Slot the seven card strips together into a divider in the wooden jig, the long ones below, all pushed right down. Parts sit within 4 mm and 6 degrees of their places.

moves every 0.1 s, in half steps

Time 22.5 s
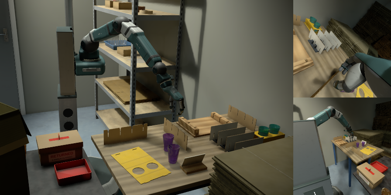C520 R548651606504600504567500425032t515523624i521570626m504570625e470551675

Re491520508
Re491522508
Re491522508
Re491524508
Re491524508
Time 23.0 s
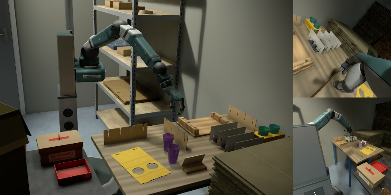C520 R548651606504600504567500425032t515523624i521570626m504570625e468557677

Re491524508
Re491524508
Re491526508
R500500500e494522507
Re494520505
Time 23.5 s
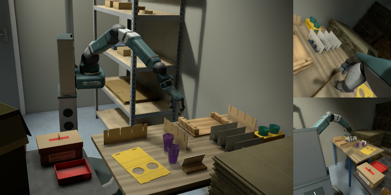C520 R548651606504600504567500425032t515523624i521570626m504570625e466563680

Re496516505
R500502500e497516503
Re497514503
hold
Re497510503
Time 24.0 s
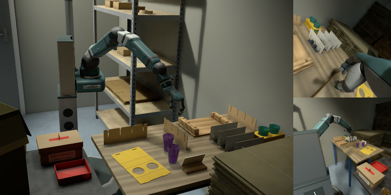C520 R548651606504600504567500425032t515523624i521570626m504570625e465566681

hold
Re498510501
hold
hold
hold
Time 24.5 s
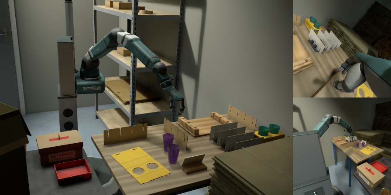C520 R548651606504600504567500425032t515523624i521570626m504570625e464568681

hold
E498500
E484497
E456493
E421487
E388482
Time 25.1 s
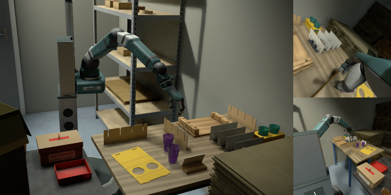C520 R548651606504600504567500425032t515523624i521570626m504570625e464568681

E365478
E355477
E359478
E377481
E408485
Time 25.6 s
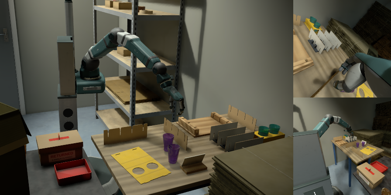C520 R548651606504600504567500425032t515523624i521570626m504570625e464568681

E444491
hold
hold
hold
hold
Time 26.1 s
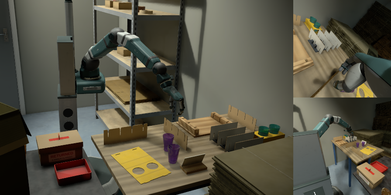C520 R548651606504600504567500425032t515523624i521570626m504570625e464568681

hold
hold
R496502507493488507500
R491506514485474514500
R490508518478460518500
R490512518474454522500
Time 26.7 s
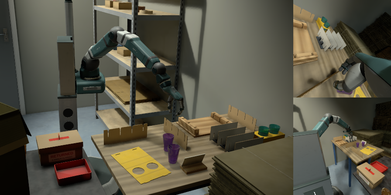C520 R546652608495600492581499441032t515523624i521570626m504570625e464566682

R494512514470450520500
R497512511465450519500
R500514508463452516500
R504516504460454513500
R507516499457456510500
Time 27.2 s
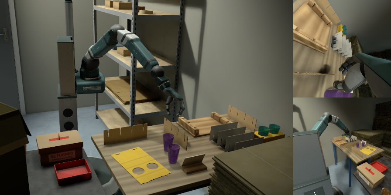C520 R545656609491590457598500480032t515523624i521570626m504570625e463564685

R510518496453460508500
R511522495452464504500
R511528495452468501500
R509534495463478499500
R504538499477488499500
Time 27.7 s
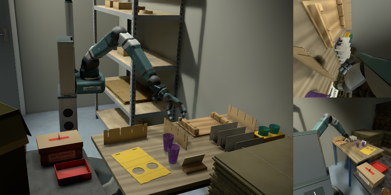C520 R548662606505567426600500506032t515523624i521570626m504570625e466566685

R501528499
hold
R500502500
hold
hold
hold
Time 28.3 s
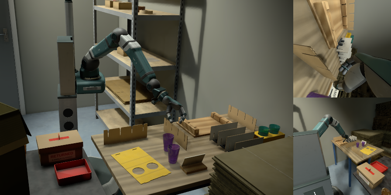C520 R549664606506566425600500508032t515523624i521570626m504570625e467568684

R500522500
R501542501
R501554501
R501546501
R500528500
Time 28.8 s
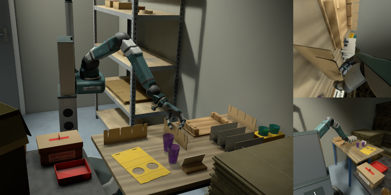C520 R549673606506566425600500508032t515523624i521570626m504570625e470573681

R500510500
hold
Rt500505500i500494500m500495500
hold
Rt500505500i500494500m500495500
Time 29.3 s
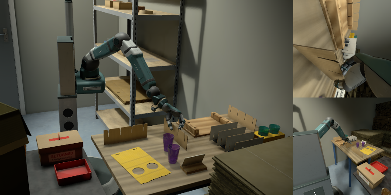C520 R549675606506566425600500508025t515526624i521567626m504567625e470574681

Rt500504500i500494500m500495500
Rt500504500i500494500m500495500
Rt500504500i500494500m500495500
Rt500504500i500494500m500494500
Rt500504500i500494500m500495500
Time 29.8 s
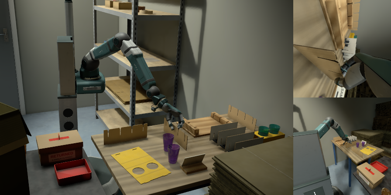C520 R549675606506566425600500508011t516532624i521558626m504560626e470574681

Rt500504500i500494500m500494500
Rt499505500i500494500m500494500
Rt499505500m500494500
Rt500505500
Rt500503499i500496499m500499499
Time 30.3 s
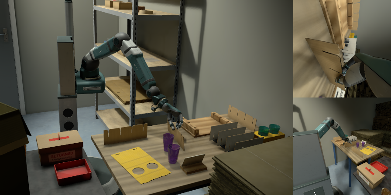C520 R549675606506566425600500508001t515536625i521552626m504552626e470574681

Rt501507497i499494497m500498498
Rt501511495i499491496m500497497
Ri499493497
R500496500i500492497m500496498
R500482500t501510497
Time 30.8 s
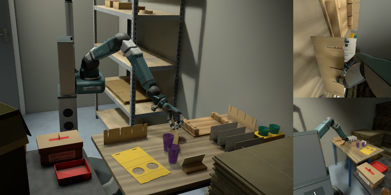C520 R549674606506566425600500508000t515538624i522551625m504552625e470574681

R500466500i499492497
R500462500
R500468500
R500484500
hold
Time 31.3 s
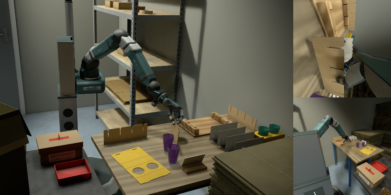C520 R549667606506566425600500508000t515538624i521551626m504552625e468570683

R500498500
hold
hold
hold
R500470500t501509498m501497499
R501438501t501508498i500493498
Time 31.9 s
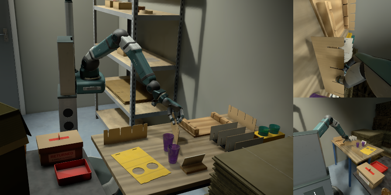C520 R549665606506566425600500508000t515538624i521551626m504552625e467569684

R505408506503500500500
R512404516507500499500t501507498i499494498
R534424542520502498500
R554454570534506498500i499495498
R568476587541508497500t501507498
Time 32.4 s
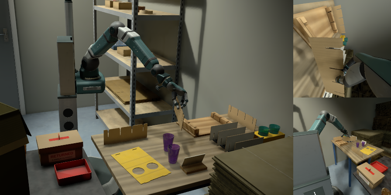C520 R553647613506573431600498506000t515537624i521550626m505552625e464560691

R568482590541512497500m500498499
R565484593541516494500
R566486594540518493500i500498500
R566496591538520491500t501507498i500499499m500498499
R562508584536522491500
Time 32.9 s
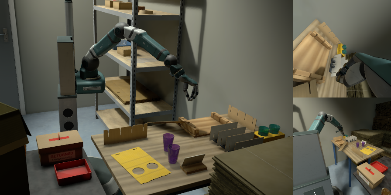C520 R572643639502593464599493490000t515539624i521549625m505550624e470562697

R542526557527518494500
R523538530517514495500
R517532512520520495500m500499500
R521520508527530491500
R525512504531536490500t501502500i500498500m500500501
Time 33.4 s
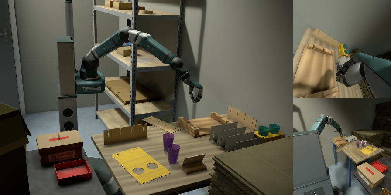C520 R580650648503599486595492469000t515540624i521549625m505549624e476568698

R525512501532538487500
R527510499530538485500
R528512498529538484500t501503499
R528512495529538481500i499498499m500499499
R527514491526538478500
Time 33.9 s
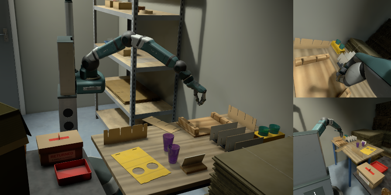C520 R587653649516598510578494437000t515540624i521549625m505550625e480574696

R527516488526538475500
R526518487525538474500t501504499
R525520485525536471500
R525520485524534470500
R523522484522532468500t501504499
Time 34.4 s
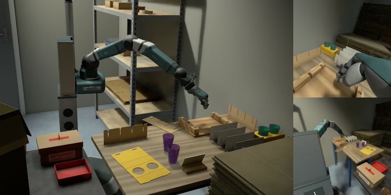C520 R595658646543587522552496415000t514538624i521548625m505549624e482579694

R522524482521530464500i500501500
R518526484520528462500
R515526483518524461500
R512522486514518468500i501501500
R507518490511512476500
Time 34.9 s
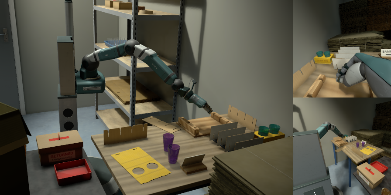C520 R601663642573565522530498405000t514538624i521548625m505549624e485586692

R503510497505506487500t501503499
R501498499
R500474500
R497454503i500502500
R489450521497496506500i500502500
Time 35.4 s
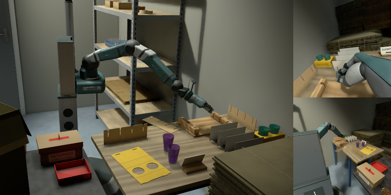C520 R602661641577560521528499404000t514538624i521547625m505549624e484585692

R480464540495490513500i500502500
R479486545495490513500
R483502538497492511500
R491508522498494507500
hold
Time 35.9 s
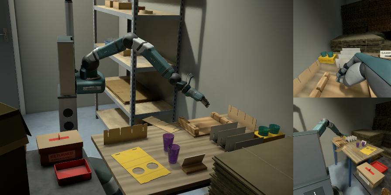C520 R597656650570567524534498406000t514538624i521547625m505549624e481576696

hold
hold
R479488498500502500500
R453474494499504501500
R428462488497504506500
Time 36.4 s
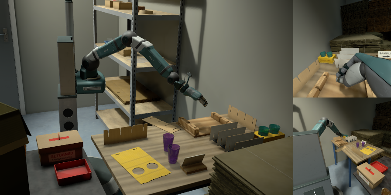C520 R594655650570568524534498406000t514538624i521547625m505549624e479572696

R416466483495500515500
R407478480491496525500i501502500
R403488478489492532500
R402494480488488536500
R402496483486484538500i500503500
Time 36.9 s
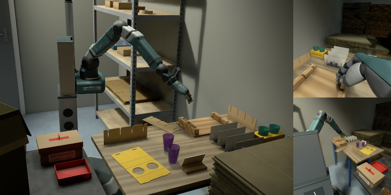C520 R568649645553582520538498407000t514538624i522547625m505549624e465558698

R400496487485480539500
R400496490483474538500t500502498
R398496491480470538500
R400496493478466537500
R407496494476462536500t501503499
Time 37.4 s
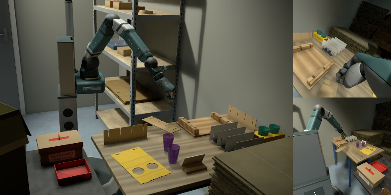C520 R542648642520597513559499419000t514538623i521548625m505549624e453548700

R418498495476460533500
R438498495481468523500
R458500496485478517500
R480500497491488508500
R493502498
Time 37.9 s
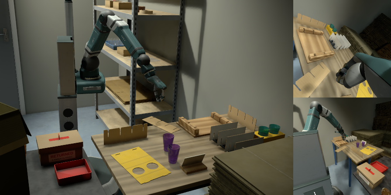C520 R527648641501600500576500435000t514538623i521548625m505549624e447545702

hold
hold
hold
R507520502506512492500t501501500i501507502m500503501
R513540502513526482500t501492501i502514502m499512502
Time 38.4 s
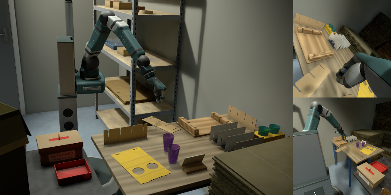C520 R527651641504600502573499432000t514538623i521549625m505550625e447545702

R520564503518538472500t500483501i502524502m499522501
R527576502518542464500t500480501i500523500m500518500
R532588502517542457500t500486500i499518499m500514499
R534590501514536457500i499508499m500508500
R525586501508524468500
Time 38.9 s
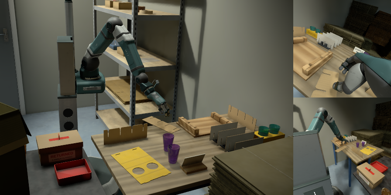C520 R536671642538592510545491411040t514519624i522575626m504573625e458554694

R514574500503512480500m500502500
R506560500t501501501i499499500
R501548499500502497500
R500528500t501501500
R500512500
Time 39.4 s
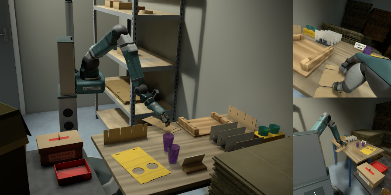C520 R538684642544589510541490409039t515519625i521574626m504574625e466564688

hold
hold
hold
R501514501500500500500
R503528503
R504530502
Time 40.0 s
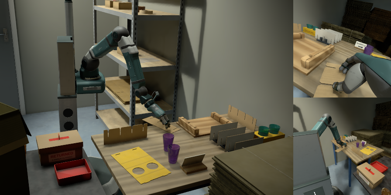C520 R538687642544589510541490409040t515519624i521574626m504574625e468566687

R503520500
R500514503
R499514501
R499514501t497499501
R500514500t496498501
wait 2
R500512500t495497501m500500501
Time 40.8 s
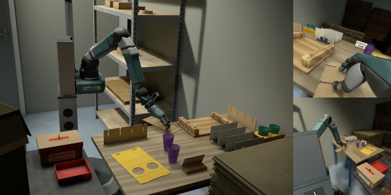C520 R539688642544589510541490409038t517521624i521574626m504575625e469568687

R499508499t495496501
hold
R497510497t495495500
R496510496500498503500
R496510493497498506500t495495499m500500499
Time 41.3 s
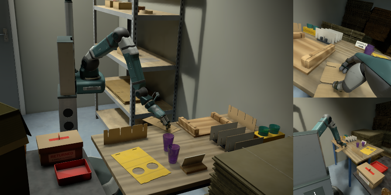C520 R539688642544589510541490409038t516521625i521574626m504575626e469567687

R496508493497494508500
R495508491497492511500
R496508490497490514500t493497500
R496508490495488515500
R495508489494486517500t493498500
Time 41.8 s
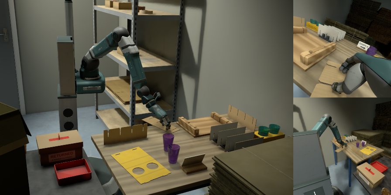C520 R538688640534594510548492413042t516517624i521574626m504574625e468567686

R495508489491484517500t493499500
R496508487491482517500t493500500
R496508490492482518500t493500500
R496510490491480520500t494500500
R497510491488476519500t496500500
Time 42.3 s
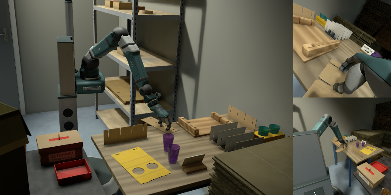C520 R537688637517598508561495421041t512518624i521574626m504574625e467567686

R497510491487474518500t498500500
R499508493487474518500
R499508496487472518500t501500501
R500508500484470518500t501500501
R499508501481468515500t501500501
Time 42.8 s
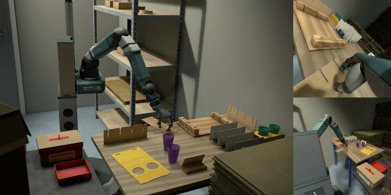C520 R536688635501600498579498438040t513519625i521574626m504574625e468567686

R500508503478468512500t501500500
R498508504478468509500t501500500
R500508506477470508500
R498510504476472506500t501500500
R500510506477472505500i500500499
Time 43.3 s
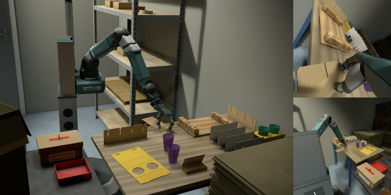C520 R536688635495598478592496462039t513520624i521574626m504574625e468567687

R498510507477474505500
R500510506479476504500
R500510506479478504500t502498500
R500510506480480502500
R500510506480482499500
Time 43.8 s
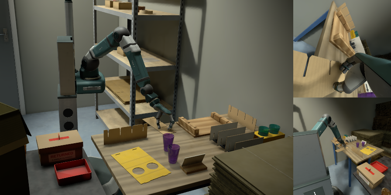C520 R536688636497592460598495482039t515520624i521574625m504574625e469567688

R498510504480484499500
R498510504482486501500t502498501
R500510506483486499500
R500508506484488498500t503498501
R500508506486490500500i500500501
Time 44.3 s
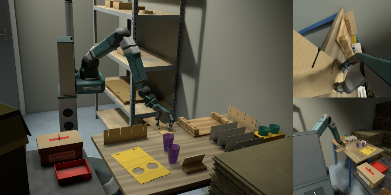C520 R536688636503585447600493494040t513519624i521574625m504574625e470567688

R498508504487492498500
R500508503489492500500t504498500
hold
Rt504498500
hold
Rt504499501
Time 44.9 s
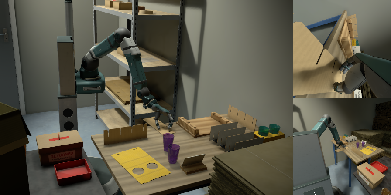C520 R536688636506580440600493501040t514519624i521574626m504574625e470568688

hold
R504508496i501500499
R510508488500502500500t505499500
R516508476t505500500
R521506470
R525506465501504499500i500501500
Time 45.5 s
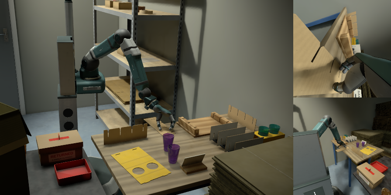C520 R538688631505580440600493500040t514519624i521574625m504574625e471570687

R527508461t505500500
R528508460499504499500i500501501
R528508460t506500501i500500501
R530506461500502500500t504501500i500501500
R528508463501504499500t502505500i500498500m500499500
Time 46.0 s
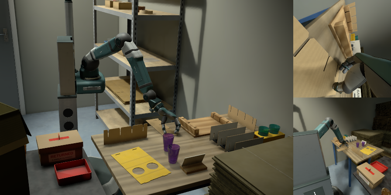C520 R545688621504579439600493497040t515519624i521575625m504574625e473575683

R524508467t501509499i500495499m500497500
R519508474t501500500i500499500m500500501
R515506483t502496500i500501500m500501500
R509504492500500500500t502493501
Rt503495501
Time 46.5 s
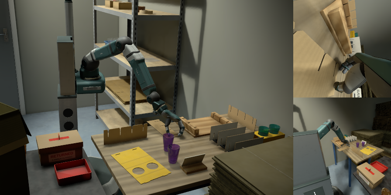C520 R549689615503580440600492495037t513522624i521573625m504574625e474579681

Rt504496501
Rt504497501
R501506501t504497501
R501502501t503502500i500496500m500496500
R500480500t502504500i500498500m500499500
R496452498501502499500t502507499i500496500m500499500
R472430491507510499500t501507499i500497500m500499500
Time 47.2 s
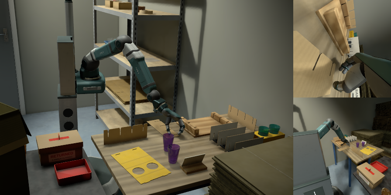C520 R549684614503580440600492495034t515523624i521571625m504573625e472576682

R444428478516518499500t500506499m500498500
R425438469523526501500t500499500i499500500m500499500
R413448466526532498500t499497501i500501500m500499500
R406454467527536497500
R402458469527538497500
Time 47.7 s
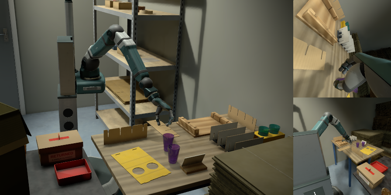C520 R530669609493590456595494471031t515524624i521570625m504571625e460562683

R401460470527540494500t500499500
R401460470527544491500
R399462471527548488500
R398462473526550487500
R400470476523552484500
